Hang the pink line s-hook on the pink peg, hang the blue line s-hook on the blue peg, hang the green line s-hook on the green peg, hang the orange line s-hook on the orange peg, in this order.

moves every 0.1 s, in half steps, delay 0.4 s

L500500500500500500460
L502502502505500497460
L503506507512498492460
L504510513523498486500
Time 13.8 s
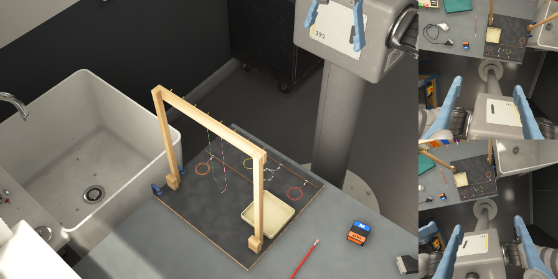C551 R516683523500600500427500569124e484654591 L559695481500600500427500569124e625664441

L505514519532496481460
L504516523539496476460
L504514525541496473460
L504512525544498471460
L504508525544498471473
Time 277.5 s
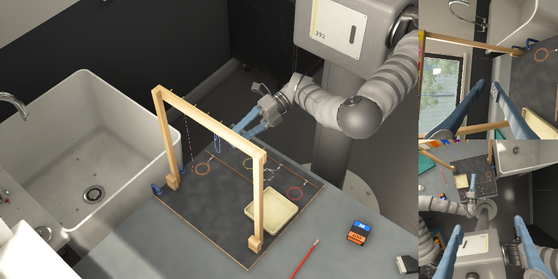C551 R516683523500600500427500569124e484654591 L492783475419530449529595510015e568720442

L485548540477518457500e461472550
L487548540477520457500
L487548538477520457500
L487548538479520458500e471496540
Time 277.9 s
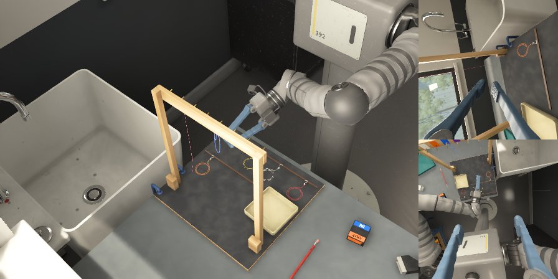C551 R516683523500600500427500569124e484654591 L490791481423541451550587494015e562716449

L488548536479520458500e477518527
L488548536479520458500e483536517
L488548536479522458500e486552512
L488548536478522460500e485556514
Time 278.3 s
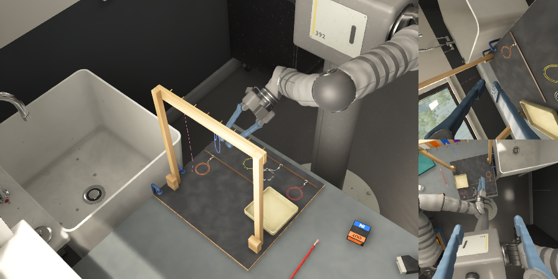C551 R516683523500600500427500569124e484654591 L488799488428551453566571477015e556714457

L490548537478524460500e487562514
L490548535478524460500e484552524
L490546535478524460500e485552526
L490544535480524460500e485556528
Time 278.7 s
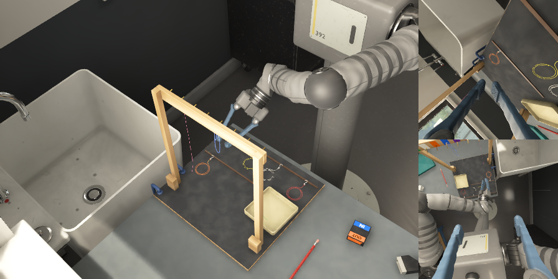C551 R516683523500600500427500569124e484654591 L486806493436561453577551462015e553720460

L492544535482524460500e490564525
L495540532484522463500e492564523
L495534530485520467500e491552527
L496526524488516474500e494540523
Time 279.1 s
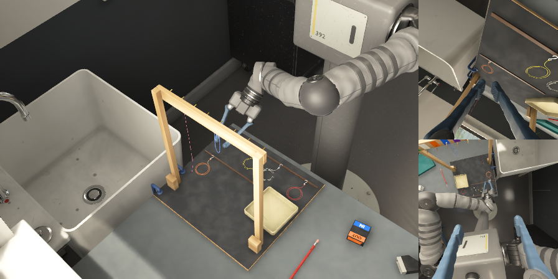C551 R516683522500600500427500569124e484654591 L484813498444568453580531449015e551727463

L497520518491512480500e495532517
hold
hold
L500502502
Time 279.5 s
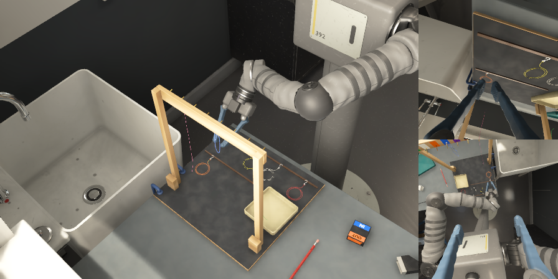C551 R516683523500600500427500569124e484654591 L483820504454575453577507436015e549738468

L500500502500502500500
hold
hold
hold
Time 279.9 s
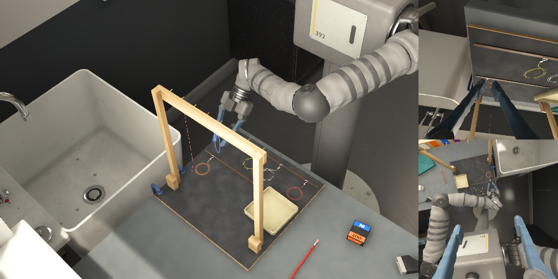C551 R516683523500600500427500569124e484654591 L483822505457577452574500433015e549740469

L488506486
L474514473
L462520459
L459522456
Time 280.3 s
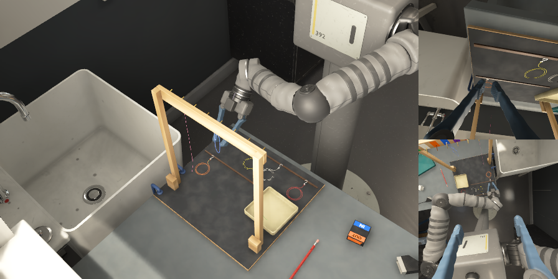C551 R516683523500600500427500569124e484654591 L483822506457577453574500432015e549740469

L460520459
L467518466
L478512476
hold
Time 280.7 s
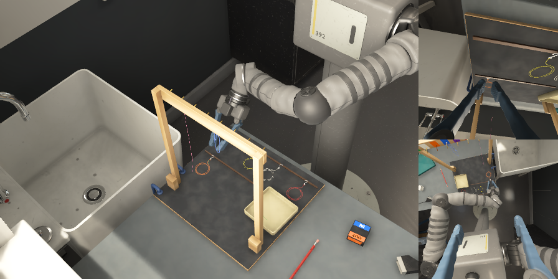C551 R516683523500600500427500569124e484654591 L478824501457577452574500433015e550742468

hold
hold
hold
hold
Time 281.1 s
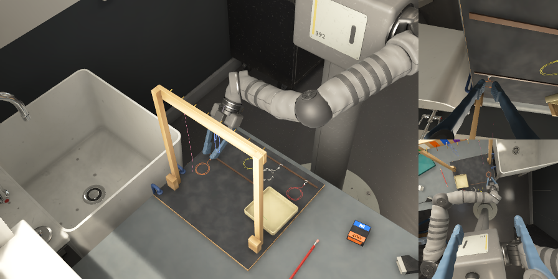C551 R516683523500600500427500569124e484654591 L474826496457577452574500433015e550744468

L498504500500498500485
L498508498
L498510498
L500510500
L500510500
L500510500
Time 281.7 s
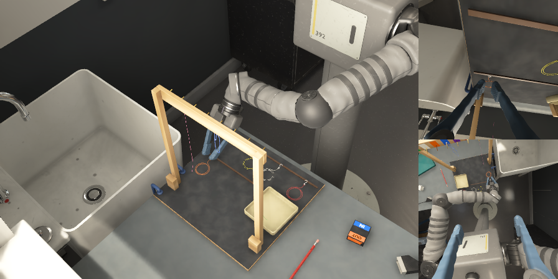C551 R516683523500600500427500569124e484654591 L474827496457577452574500433015e550744468

L500510500
L500508500
L500506502
L502504502
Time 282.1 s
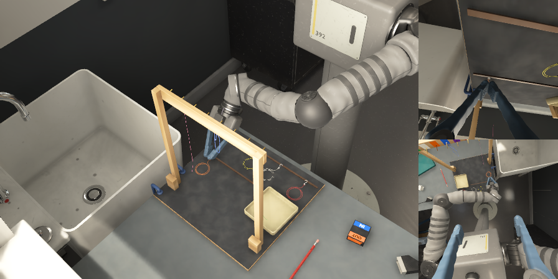C551 R516683523500600500427500569124e484654591 L474828496457577452574500433000e551745468

hold
L504502503
L504500503
L503500505
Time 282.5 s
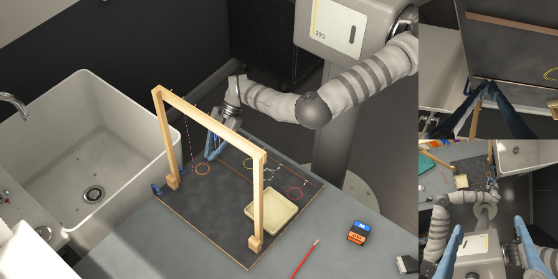C551 R516683523500600500427500569124e484654591 L474830496457577452574500433000e551746468

L503498505
hold
hold
hold
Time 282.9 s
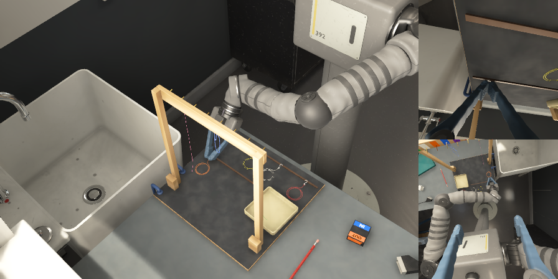C551 R516683523500600500427500569124e484654591 L474830496457577452574500433000e551746468

hold
hold
hold
L500498500
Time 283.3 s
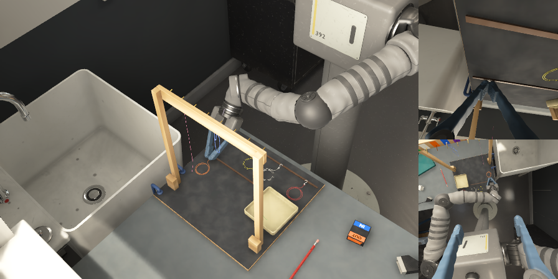C551 R516683522500600500427500569124e484654591 L474830496457576452574500433000e550746468

L498494500
L498490498
L498488498500500500509
L500486498
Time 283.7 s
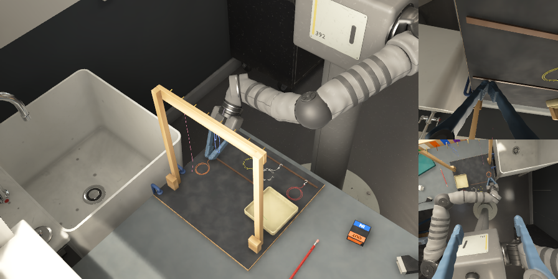C551 R516683523500600500427500569124e484654591 L474829497457576452574500433000e550746468

L502486502
hold
L502494502
hold
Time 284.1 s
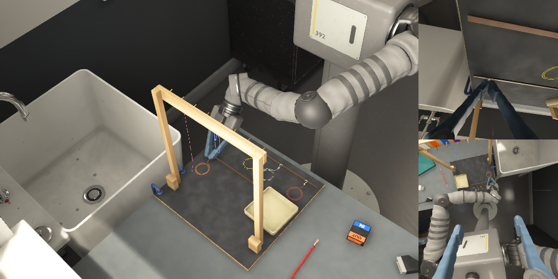C551 R516683523500600500427500569124e484654591 L474828496457577452574500433000e550745468

hold
hold
hold
hold
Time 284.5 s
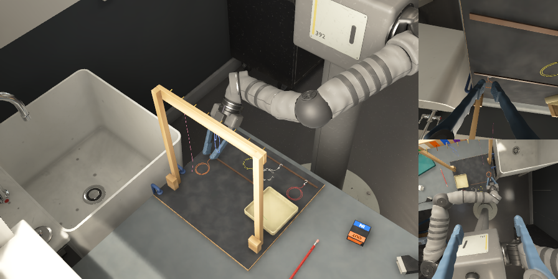C551 R516683523500600500427500569124e484654591 L474827497457577452574500433015e550744468

L496504497500500500485
L495508495
L495510495
L496512497
L498510500
L500510500
L500510500
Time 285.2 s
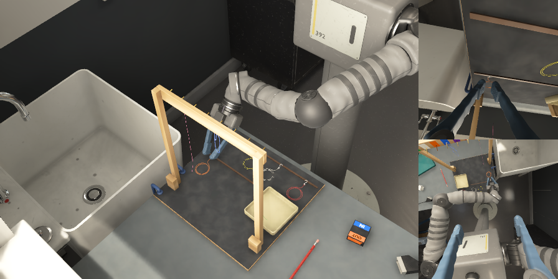C551 R516683523500600500427500569124e484654591 L474827496457577452574500433015e550745468

L500510500
L500508502
L502504502
hold
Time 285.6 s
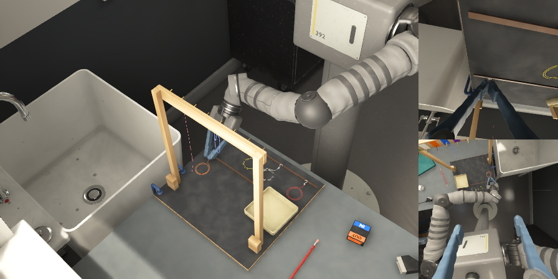C551 R516683523500600500427500569124e484654591 L474829496457577452574500433000e550746468

L504500503
L503498505
hold
L503498505
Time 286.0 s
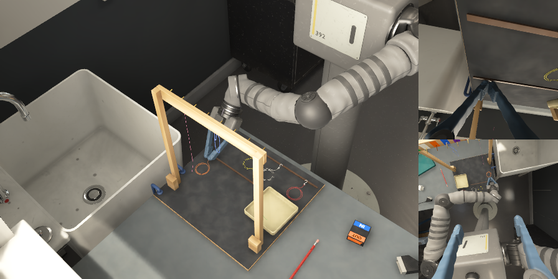C551 R516683523500600500427500569124e484654591 L474830496457577452574500433000e550746469

L503500505
hold
hold
hold
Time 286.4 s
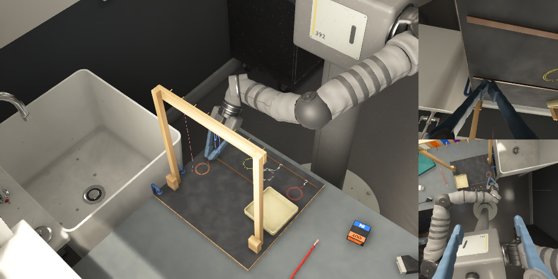C551 R516683522500600500427500569124e484654591 L474830497457577452574500433000e550746469

L500498502
L498494500
L498490498
L498488498500500500515
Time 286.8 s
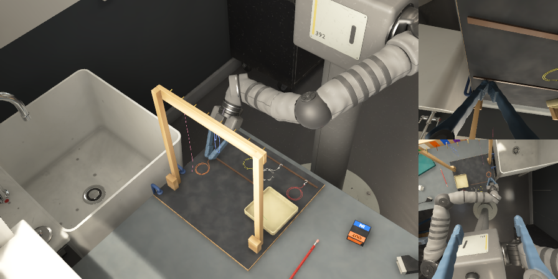C551 R516683522500600500427500569124e484654591 L474829497457576452574500433000e550746469

L500486498
L502486502
hold
L502494502
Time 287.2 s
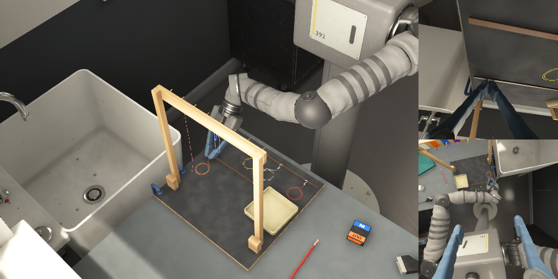C551 R516683523500600500427500569124e484654591 L474829497457577452574500433000e550745468

hold
hold
hold
hold
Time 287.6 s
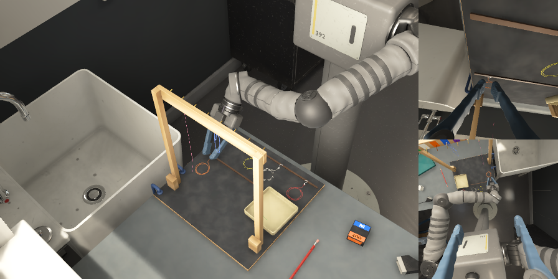C551 R516683523500600500427500569124e484654591 L474827497457577452574500433015e550744468

hold
L500500502505492505500
L501498504510482510500
L501498508518472515500
L502498511521466518500
L502498511523462520500
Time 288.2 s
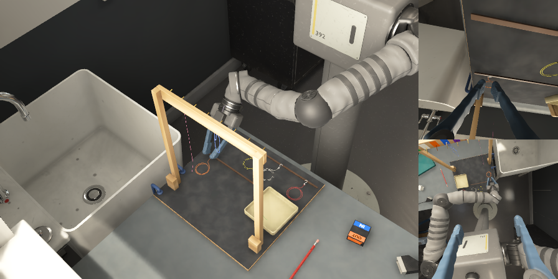C551 R516683523500600500427500569124e484654591 L474826497457577452575500434015e550744468

L502496511523460520500
L502496511525458520500
L502498511525458520500
L502498513525458520500
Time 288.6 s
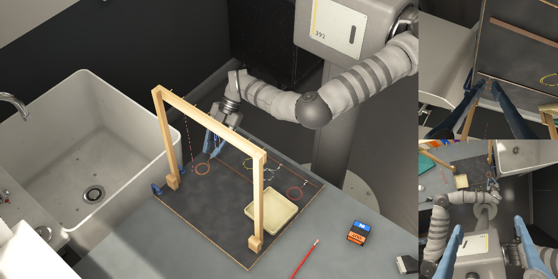C551 R516683523500600500427500569124e484654591 L474826498458578453584514448015e551746468

L502498513525460522500
L502498511525460522500
L503498509523460522500
L502500502523458522500
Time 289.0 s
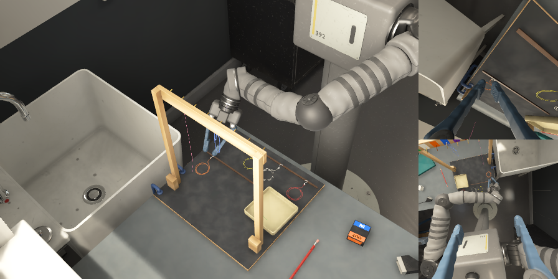C551 R516683523500600500427500569124e484654591 L475826500460579454591527468015e551748468

L500500500520458524500
L501500496520458524500
L501502496520460526500
L501502494520460526500
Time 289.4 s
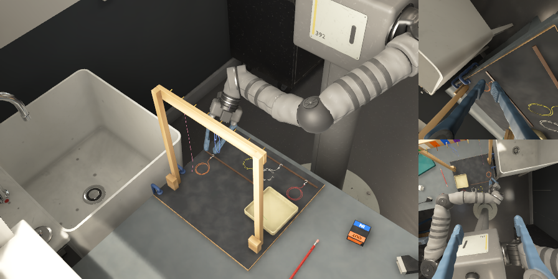C551 R516683522500600500427500569124e484654591 L475825502460580456591541492015e552750468

L499502494520460526500e507512497
L499500494518458525500
L499502494518458523500
L501502494518460523500
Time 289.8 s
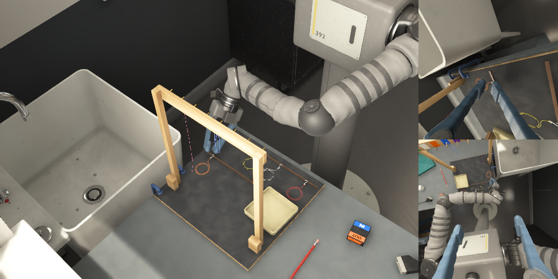C551 R516683523500600500427500569124e484654591 L475825501460580456584552518015e553752467

L501502494517464521500
L501502494515468519500
L501500496511476516500
L500500498507484509500
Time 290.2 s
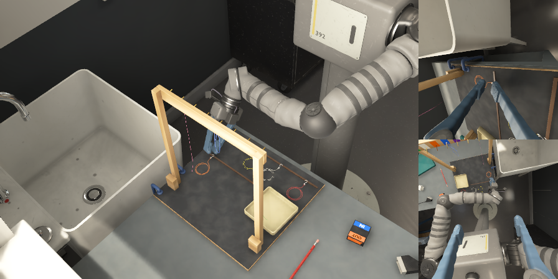C551 R516683523500600500427500569124e484654591 L475826500459579455567560544015e554755467

L500500498503492505500
hold
hold
L500500500
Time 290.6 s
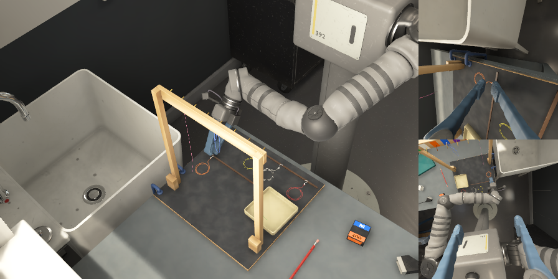C551 R516683523500600500427500569124e484654591 L475826499459579455555561557015e555757467

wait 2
L498504500
L496508497
L496510497
L498510498
L498508498
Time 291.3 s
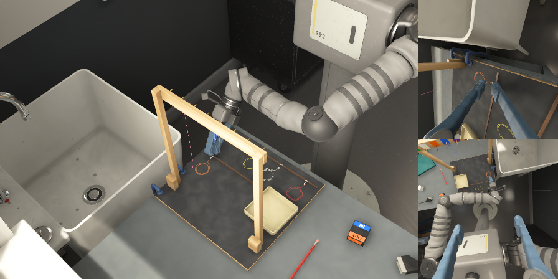C551 R516683523500600500427500569124e484654591 L475826499459579454553562558015e555758467

L500508500
hold
L502504502
L503504505
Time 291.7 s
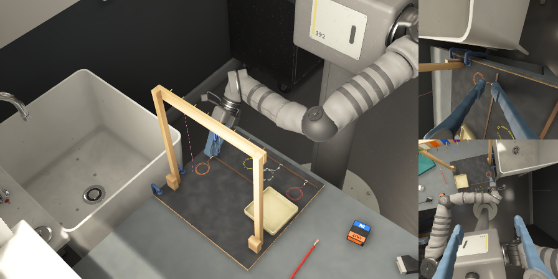C551 R516683523500600500427500569124e484654591 L475827499459579454553562558015e556759467

hold
L503506505
hold
L502506502
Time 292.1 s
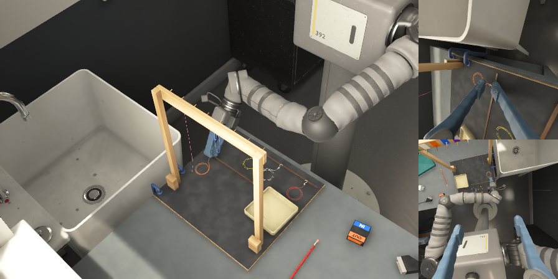C551 R516683523500600500427500569124e484654591 L475828499459579454553562558015e556759467

L502506500
L502506500
L500506500
L500506498
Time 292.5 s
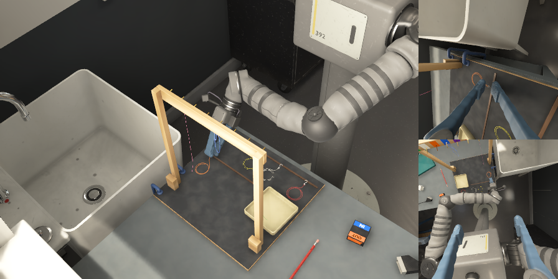C551 R516683523500600500427500569124e484654591 L475829500459579454553562558015e556759468

L500506498
hold
hold
L500506498
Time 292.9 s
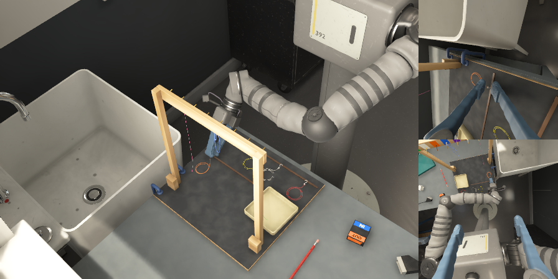C551 R516683523500600500427500569124e484654591 L476829500459579454553561558015e556760468

L500508498
hold
hold
L500508498500500500493
hold
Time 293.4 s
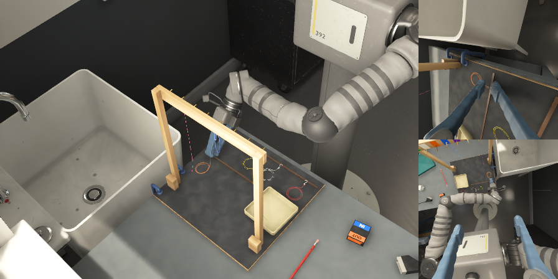C551 R516683523500600500427500569124e484654591 L476829500459579454553562558014e556760468

hold
hold
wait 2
L495500493
hold
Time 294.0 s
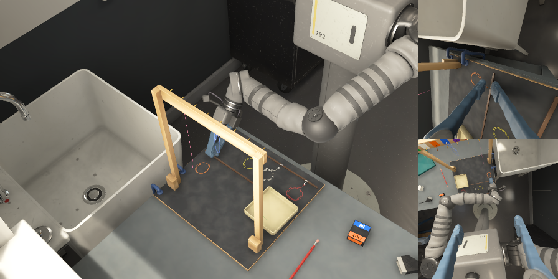C551 R516683523500600500427500569124e484654591 L476830501459579455553561559005e556760468

hold
L499500496
L500498498
hold
hold
